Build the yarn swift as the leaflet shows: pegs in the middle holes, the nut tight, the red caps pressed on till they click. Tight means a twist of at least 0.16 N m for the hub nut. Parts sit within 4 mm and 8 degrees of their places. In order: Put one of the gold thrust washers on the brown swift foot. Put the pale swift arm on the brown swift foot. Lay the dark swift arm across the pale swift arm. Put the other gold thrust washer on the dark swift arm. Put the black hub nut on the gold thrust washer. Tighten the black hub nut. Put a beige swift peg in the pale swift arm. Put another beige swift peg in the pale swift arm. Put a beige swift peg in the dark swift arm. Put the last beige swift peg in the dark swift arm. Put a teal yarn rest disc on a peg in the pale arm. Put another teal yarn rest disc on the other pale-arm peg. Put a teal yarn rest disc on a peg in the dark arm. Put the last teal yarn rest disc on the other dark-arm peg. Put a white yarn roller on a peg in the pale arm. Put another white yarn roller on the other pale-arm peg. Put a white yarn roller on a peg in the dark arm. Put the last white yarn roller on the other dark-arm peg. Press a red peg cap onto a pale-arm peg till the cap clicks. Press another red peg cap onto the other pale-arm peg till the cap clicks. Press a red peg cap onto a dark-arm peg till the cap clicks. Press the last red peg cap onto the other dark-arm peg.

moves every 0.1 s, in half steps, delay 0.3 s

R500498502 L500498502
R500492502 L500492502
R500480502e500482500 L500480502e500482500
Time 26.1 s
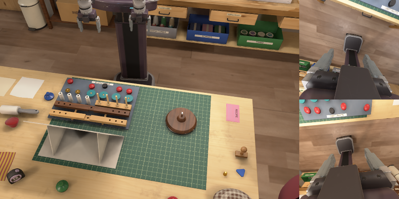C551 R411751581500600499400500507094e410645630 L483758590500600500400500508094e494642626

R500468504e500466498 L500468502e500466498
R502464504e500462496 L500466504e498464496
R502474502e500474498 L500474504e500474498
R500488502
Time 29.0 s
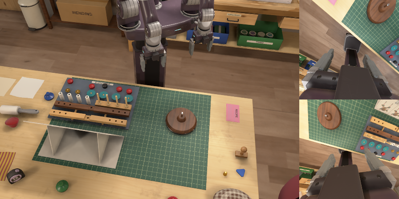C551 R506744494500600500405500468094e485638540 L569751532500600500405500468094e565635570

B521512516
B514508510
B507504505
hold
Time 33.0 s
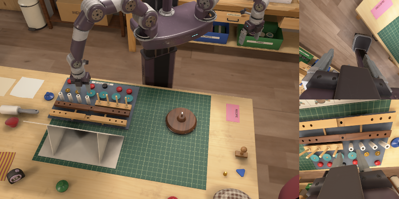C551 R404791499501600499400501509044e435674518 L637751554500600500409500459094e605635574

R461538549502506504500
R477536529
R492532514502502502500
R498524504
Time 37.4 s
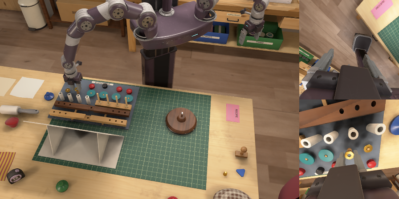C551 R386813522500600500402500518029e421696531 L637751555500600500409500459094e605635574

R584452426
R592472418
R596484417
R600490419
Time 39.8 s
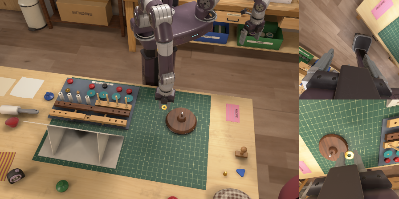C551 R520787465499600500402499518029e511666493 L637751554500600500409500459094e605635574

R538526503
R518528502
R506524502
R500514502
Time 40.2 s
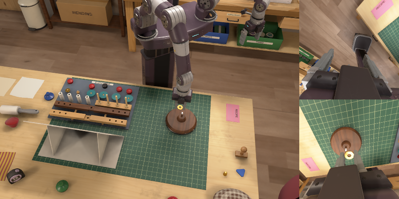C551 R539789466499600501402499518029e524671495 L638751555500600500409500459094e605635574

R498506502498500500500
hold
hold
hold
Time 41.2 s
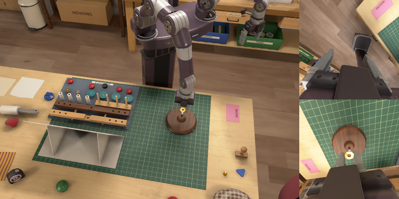C551 R542795466500600500402500518029e526675494 L638751554500600500409500459094e605635574

hold
R500506506
R502516508
R504526510
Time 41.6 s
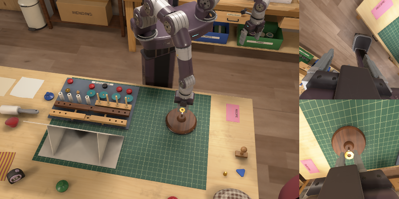C551 R541795466500600500402500518029e526675493 L638751554500600500409500459094e605635574

R506530510
R502530508
R500524504
R498516502
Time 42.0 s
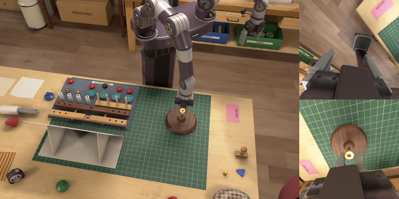C551 R542799468500600500402500518029e527678493 L638751554500600500409500459094e605635574

R498510500
R498504500
hold
hold
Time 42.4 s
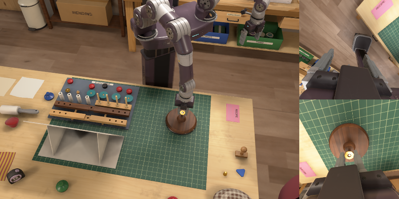C551 R542804468500600500402500518029e529683492 L638751554500600500409500459094e605635574

R498506502
R498514502
R500522502
R500526502
R500520500
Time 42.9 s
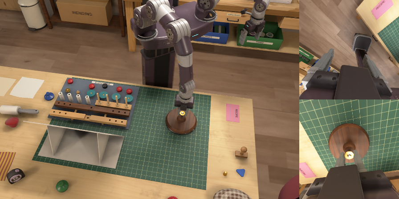C551 R542806468500600500402500518029e529684492 L637751555500600500409500459094e605635574

R500514502500500498517
R500506502
hold
hold
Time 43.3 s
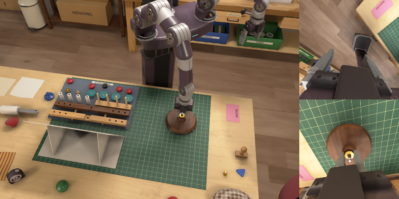C551 R542811468500600500402500518032e529688491 L637751554500600500409500459094e605635574

hold
R498490500
R498478500
R494462502500498500500
R488448502500496500500
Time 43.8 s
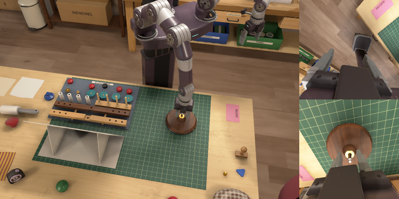C551 R543811468500600500402500518046e529689490 L638751555500600500409500459094e605635574

R466444503500488500500
R438448502500478500497
R408464504500468500500
R386482503502460502500
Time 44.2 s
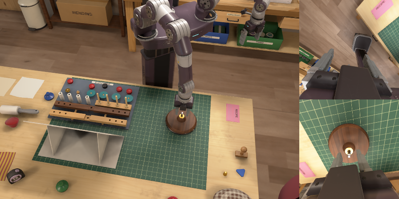C551 R542804468500600500401500516046e528682492 L638751554500600500409500459094e605635574

R374494505502456502500
R368498505500452500500
R368500505500452500500
R366500504500452502497
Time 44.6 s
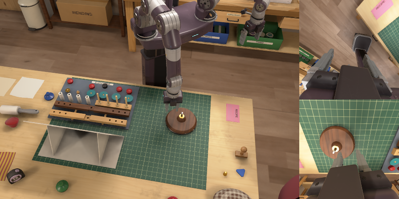C551 R520796468501600500401501490043e510673490 L638751555500600500409500459094e605635574

R368500505500452502500
R368500507500452502500
R366500504500452502500
R366502504500452502500
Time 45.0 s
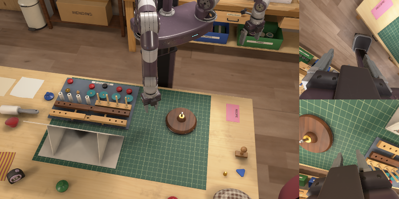C551 R496796468501600500409501460040e494672489 L637751554500600500409500459094e605635574

R366502504500454502500
R366500504500452502500
R368500505500452504500
R370502505500454504500
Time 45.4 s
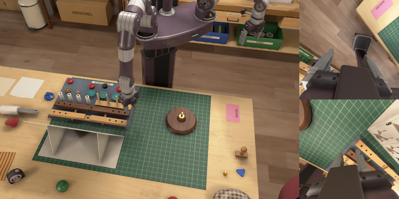C551 R467796469502600500428501430040e474673490 L637751554500600500409500459094e605635574

R378504505500458502500
R394508505500462502500
R414516504498468502500
R436526502498476502500
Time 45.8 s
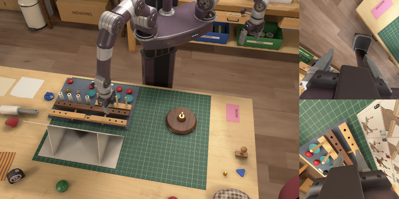C551 R439796469501600500457501410040e456677495 L637751554500600500409500459094e605635574

R464532503500486502500
R484532502
R496526502
R500516502
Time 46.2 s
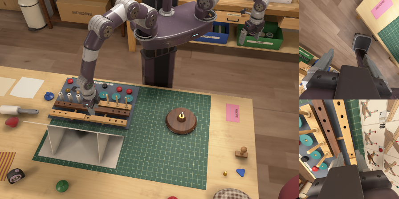C551 R420800470501600500479500402040e445684498 L637751554500600500409500459094e605635574

hold
hold
hold
hold
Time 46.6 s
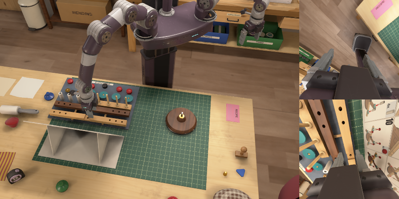C551 R418806470501600500482501402040e443690497 L637751554500600500409500459094e605635574

hold
R504498502
hold
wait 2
R502506502
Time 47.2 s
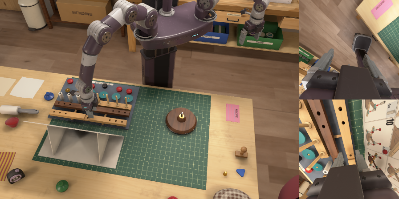C551 R418806470500600500482500402040e443690497 L637751554500600500409500459094e605635574

R502518502500500500503
R502534502
R502546504
R502546504
R502538504
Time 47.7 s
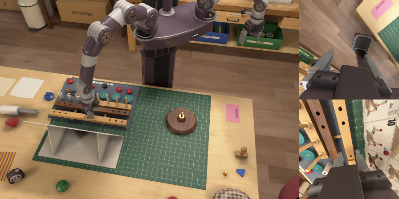C551 R418808470500600500482500402043e443692497 L637751554500600500409500459094e605635574

R502526502
R500516502498500502460
R502506502498500502460
R502500502500500500468
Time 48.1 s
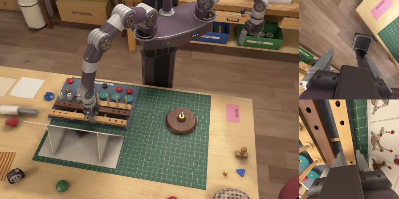C551 R418818470501600501482501402043e442700496 L637751554500600500409500459094e605635574

hold
R502498502
R502492502
R502480502
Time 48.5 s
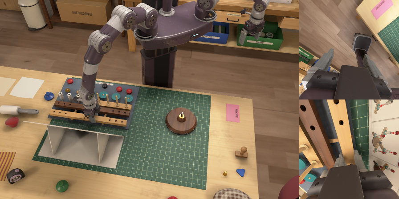C551 R418820470500600500482500402032e442702496 L637751554500600500409500459094e605635574

R502460502
R504440502
R514420500500502500500
R528410499500504500500
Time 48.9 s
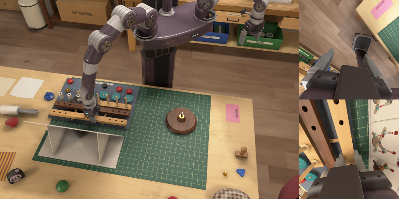C551 R418818470501600500482500402032e442701496 L637751554500600500409500459094e605635574

R550414497500508500500
R574424496502514500500
R600448493502518500500
R620468491500522498500
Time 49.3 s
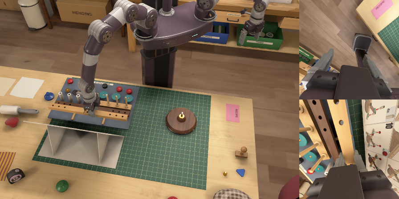C551 R421803470500600500480500402032e446686497 L637751554500600500409500459094e605635574

R628482489500526498500
R628486489500528500500
R628488491500532500500
R630488491500536498500
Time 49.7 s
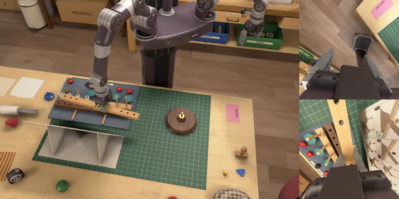C551 R442792468499600500467499406032e459673495 L637751554500600500409500459094e605635574

R630488491500540498500
R628488491500544498500
R628488491500548498500
R626488489500550498500
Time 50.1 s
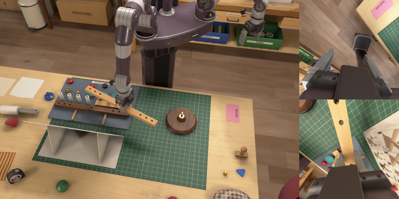C551 R469790465499600500444499417032e477668492 L637751554500600500409500459094e605635574

R626488489500554498500
R622488491500556498500
R618488491500558500500
R612490491498558500500
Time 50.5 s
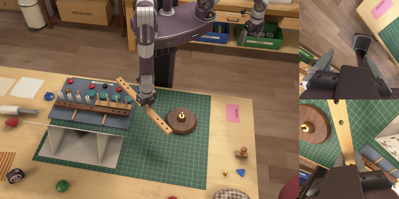C551 R497788463499600500418499442032e496667491 L637751554500600500409500459094e605635574

R602496493498554498500
R594500492500548498500
R576510494500540498500
R556518495498530498500
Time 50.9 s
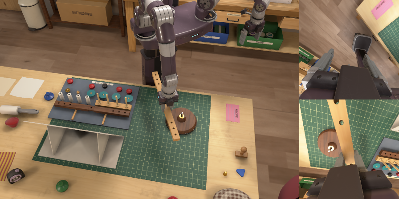C551 R522786460499600500401499483032e513667492 L637751554500600500409500459094e605635574

R532526499500518498500
R514528500500508498500
R504522500
R500514502
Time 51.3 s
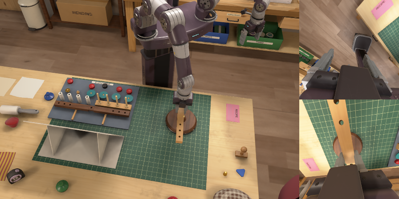C551 R539788459499600500401499514032e523672493 L638751554500600500409500459094e605635574

R498506502
hold
hold
hold
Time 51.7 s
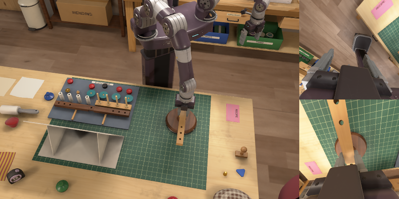C551 R541793459500600500401500517032e525677491 L637751554500600500409500459094e605635574

hold
R496496502
hold
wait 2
R496506500
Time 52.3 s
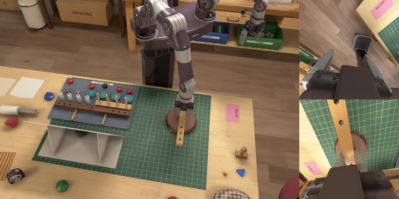C551 R541793459500600500401500517032e524677491 L638751554500600500409500459094e605635574

R496516500
R496526500502502500500
R496530500
R496526500
R498520502
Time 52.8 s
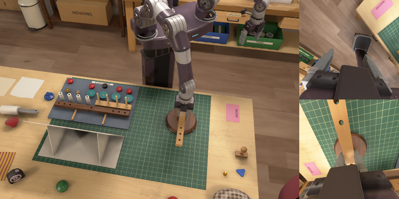C551 R541795458500600500401500517032e524678490 L638751555500600500409500459094e605635574

R498514504
R498510504
hold
hold
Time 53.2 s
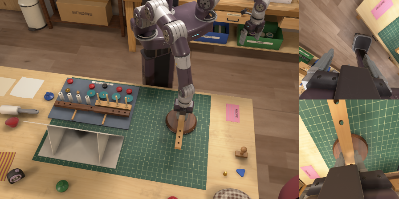C551 R540802458500600501402500518032e525684488 L638751554500600500409500459094e605635574

hold
R498504500
R498512502
R498518502
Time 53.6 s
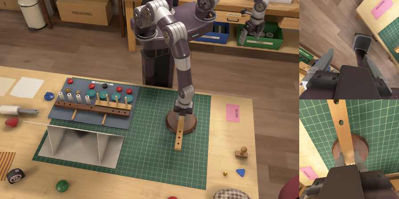C551 R540803458500600500402500518032e525685488 L638751554500600500409500459094e605635574

R500520502
R500518502
R498512502498500500513
R498504502
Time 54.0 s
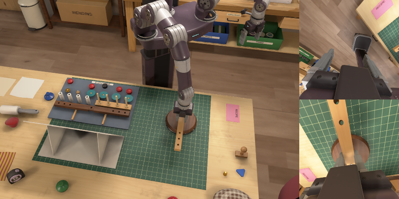C551 R540807458500600501402500518032e525688488 L638751554500600500409500459094e605635574

hold
hold
hold
R498490500
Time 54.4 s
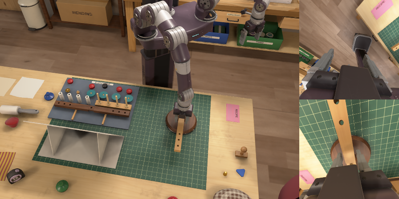C551 R540809458500600500402500518045e526690487 L638751554500600500409500459094e605635574

R498480500
R492464502500502500500
R478450505500506500500
R452448509500516500500
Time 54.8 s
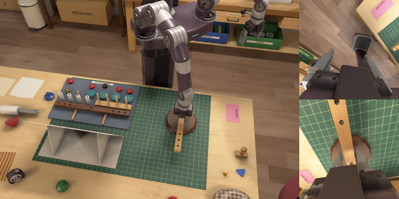C551 R540808458500600500402500518045e526690487 L638751554500600500409500459094e605635574

R422454514502524500500
R396468517502532500500
R379482521500540500500
R371492523500542502500
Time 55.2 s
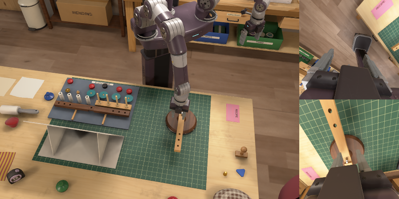C551 R533798459500600499403500526045e522681489 L638751555500600500409500459094e605635574

R369494525502542502500
R369494527502542502500
R369494529500544502500
R369494529500544502500
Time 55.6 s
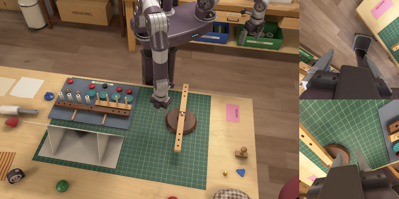C551 R508795463501600500415501552045e506673488 L637751554500600500409500459094e605635574

R369496529500542502500
R369496531502542502500
R371496533502542502500
R371496533500542502500
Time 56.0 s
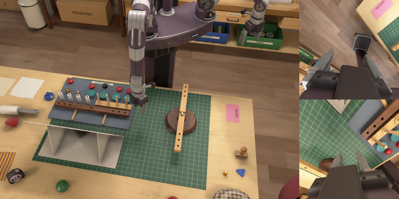C551 R480794469501600500435501576045e486670490 L637751554500600500409500459094e605635574

R371496535500544502500
R373494537502544504500
R373496539502542504500
R373496537500542502500
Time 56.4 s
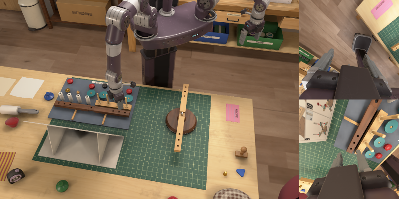C551 R452793475501600499462501592045e465670495 L637751554500600500409500459094e605635574

R375498539500542502500
R383504537502538502500
R397514533502534502500
R421528526502526504500
